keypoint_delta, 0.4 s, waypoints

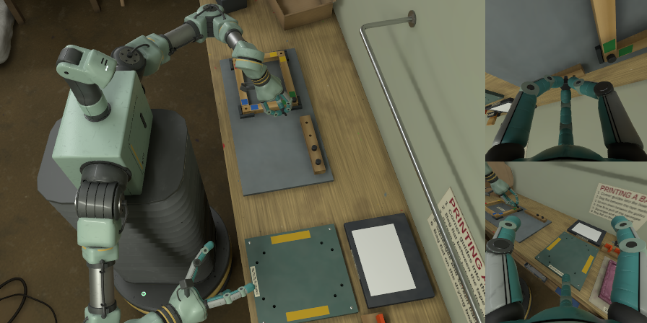R -101 1062 321, 74 25 62, 52 38 -77, 142, tips 0 -82 147, 71 41 147, -71 41 147. L 54 1240 936, 41 91 -9, -13 16 98, 10, tips 0 12 146, 11 -7 146, -12 -8 146. Base. Camera 1347, -5 86 51, 100 6 0

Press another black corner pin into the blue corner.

R500500500500500500500500500 L432500547434517530439524510t500477485i470516476m530520475 B500500500
